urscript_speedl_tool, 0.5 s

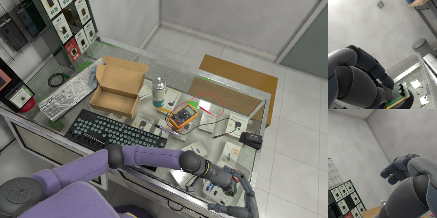R 167 527 71, -86 12 50, 43 -37 83, 83, tips 17 -11 104, 26 92 107, 7 92 107. L 259 775 112, 37 92 -11, -89 39 25, 0, tips 17 -35 105, 26 -46 107, 7 -46 107. Camera 855, 4 87 50, 100 -4 0

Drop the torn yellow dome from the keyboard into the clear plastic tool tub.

speedl(in_tool([0.000, 0.000, 0.000, 0.00, 0.00, 0.00]), a=5) # right
rq_move(0) # right
set_thumb([0.000, 0.000, 0.000]) # right
set_index([0.000, 0.000, 0.000]) # right
set_middle([0.000, 0.000, 0.000]) # right
speedl(in_tool([0.000, 0.000, 0.000, 0.00, 0.00, 0.00]), a=5) # left
rq_move(214) # left
set_thumb([-0.001, 0.021, 0.001]) # left
set_index([0.000, -0.022, 0.002]) # left
set_middle([0.000, -0.020, 0.000]) # left
